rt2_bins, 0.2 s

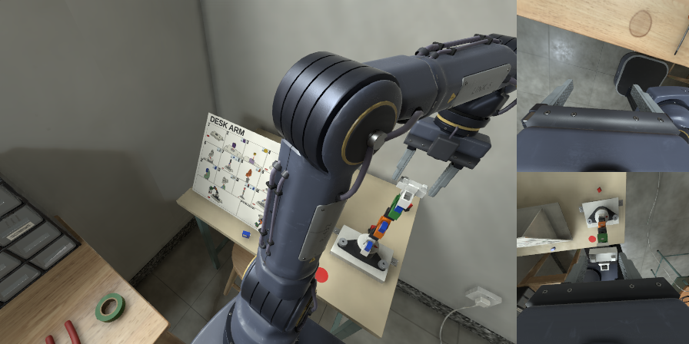R -78 -498 349, 2 21 -98, -100 6 0, 59. L 190 470 235, 0 0 -100, 17 -99 0, 110. Base. Camera 14 -66 715, 38 -56 -74, -83 -56 0

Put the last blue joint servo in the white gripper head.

0 139 146 139 128 128 141 177 128 128 128 128 128 128 0 128 128 128
